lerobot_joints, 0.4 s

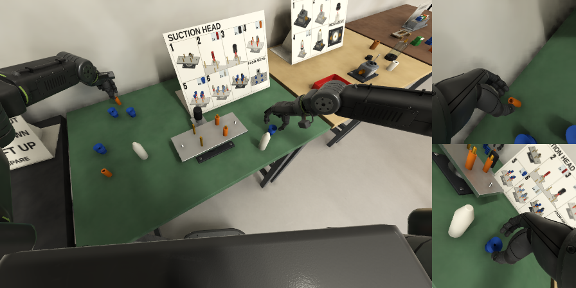R joints 99 68 -117 112 86 -34 1, 496 -245 50, 0 0 -100, 74 68 0, 41, tips 13 12 104, 20 66 106, 5 67 105, -8 34 55, -18 33 50. L joints 94 41 -118 52 90 -39 31, 700 392 56, -1 -1 -100, -97 -23 1, 28, tips 13 -19 105, 20 -60 106, 5 -59 105, -8 -33 56, -18 -33 50. Torso joints 704. Base. Camera 125 -5 511, 54 -4 -84, -7 -100 0
{"right_j1.pos": 98.9, "right_j2.pos": 68.4, "right_j3.pos": -116.8, "right_j4.pos": 111.5, "right_j5.pos": 85.6, "right_j6.pos": -34.4, "right_j7.pos": 0.5, "right_grip.pos": 51, "right_thumb_x.pos": 12.7, "right_thumb_y.pos": 12.4, "right_thumb_z.pos": 104.4, "right_index_x.pos": 19.7, "right_index_y.pos": 66.0, "right_index_z.pos": 105.6, "right_middle_x.pos": 5.2, "right_middle_y.pos": 66.5, "right_middle_z.pos": 105.3, "right_ring_x.pos": -8.5, "right_ring_y.pos": 33.7, "right_ring_z.pos": 55.5, "right_little_x.pos": -18.3, "right_little_y.pos": 33.0, "right_little_z.pos": 50.1, "left_j1.pos": 93.9, "left_j2.pos": 40.7, "left_j3.pos": -118.5, "left_j4.pos": 51.7, "left_j5.pos": 90.4, "left_j6.pos": -38.6, "left_j7.pos": 31.5, "left_grip.pos": 34, "left_thumb_x.pos": 12.7, "left_thumb_y.pos": -19.1, "left_thumb_z.pos": 105.1, "left_index_x.pos": 19.7, "left_index_y.pos": -59.6, "left_index_z.pos": 105.8, "left_middle_x.pos": 5.4, "left_middle_y.pos": -59.2, "left_middle_z.pos": 105.5, "left_ring_x.pos": -8.5, "left_ring_y.pos": -33.5, "left_ring_z.pos": 55.6, "left_little_x.pos": -17.9, "left_little_y.pos": -33.0, "left_little_z.pos": 50.2, "t1.pos": 703.8, "forward.pos": 0.0, "left.pos": 0.0, "turn_left.pos": 0.0}

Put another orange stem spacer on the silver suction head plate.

{"right_j1.pos": 98.9, "right_j2.pos": 68.4, "right_j3.pos": -116.8, "right_j4.pos": 111.5, "right_j5.pos": 85.7, "right_j6.pos": -34.4, "right_j7.pos": 0.5, "right_grip.pos": 51, "right_thumb_x.pos": 12.8, "right_thumb_y.pos": 12.2, "right_thumb_z.pos": 104.4, "right_index_x.pos": 19.7, "right_index_y.pos": 66.2, "right_index_z.pos": 105.6, "right_middle_x.pos": 5.2, "right_middle_y.pos": 66.6, "right_middle_z.pos": 105.3, "right_ring_x.pos": -8.5, "right_ring_y.pos": 33.4, "right_ring_z.pos": 55.7, "right_little_x.pos": -17.8, "right_little_y.pos": 32.9, "right_little_z.pos": 49.4, "left_j1.pos": 93.0, "left_j2.pos": 40.0, "left_j3.pos": -118.8, "left_j4.pos": 50.4, "left_j5.pos": 89.4, "left_j6.pos": -37.6, "left_j7.pos": 33.1, "left_grip.pos": 34, "left_thumb_x.pos": 12.8, "left_thumb_y.pos": -19.0, "left_thumb_z.pos": 105.2, "left_index_x.pos": 19.7, "left_index_y.pos": -59.7, "left_index_z.pos": 105.8, "left_middle_x.pos": 5.4, "left_middle_y.pos": -59.2, "left_middle_z.pos": 105.5, "left_ring_x.pos": -8.5, "left_ring_y.pos": -33.4, "left_ring_z.pos": 55.6, "left_little_x.pos": -17.3, "left_little_y.pos": -33.2, "left_little_z.pos": 49.7, "t1.pos": 703.8, "forward.pos": 0.0, "left.pos": 0.0, "turn_left.pos": 0.0}
